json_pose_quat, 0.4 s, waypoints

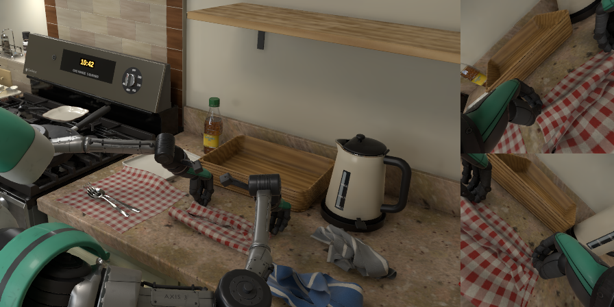R 656 -266 928, 1 6 -100, 98 18 2, 0, tips 17 48 119, 22 60 125, 4 57 123, -13 57 122, -28 59 109. L 670 -54 927, 1 -5 -100, -98 18 -2, 0, tips 16 -49 119, 20 -57 124, 5 -54 123, -13 -56 122, -28 -57 110. Base. Camera -308 -752 1638, 77 48 -42, 54 -84 4
{"right": {"position": [0.656, -0.266, 0.928], "rotation": [0.014, -0.641, -0.767, -0.025], "gripper": 0.000, "thumb": [0.017, 0.048, 0.119], "index": [0.022, 0.060, 0.125], "middle": [0.004, 0.057, 0.123], "ring": [-0.013, 0.057, 0.122], "little": [-0.028, 0.059, 0.109]}, "left": {"position": [0.670, -0.054, 0.927], "rotation": [0.015, 0.638, -0.769, 0.023], "gripper": 0.000, "thumb": [0.016, -0.049, 0.119], "index": [0.020, -0.057, 0.124], "middle": [0.005, -0.054, 0.123], "ring": [-0.013, -0.056, 0.122], "little": [-0.028, -0.057, 0.110]}, "base": [0.000, 0.000, 0.000]}

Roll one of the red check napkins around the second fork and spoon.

{"right": {"position": [0.654, -0.267, 0.927], "rotation": [0.015, -0.642, -0.766, -0.024], "thumb": [0.019, 0.064, 0.112], "index": [0.020, 0.044, 0.119], "middle": [0.004, 0.052, 0.121], "ring": [-0.013, 0.055, 0.122], "little": [-0.028, 0.056, 0.109]}, "left": {"position": [0.668, -0.054, 0.926], "rotation": [0.015, 0.638, -0.770, 0.022], "thumb": [0.018, -0.062, 0.112], "index": [0.020, -0.043, 0.119], "middle": [0.005, -0.051, 0.122], "ring": [-0.013, -0.053, 0.122], "little": [-0.028, -0.055, 0.110]}}
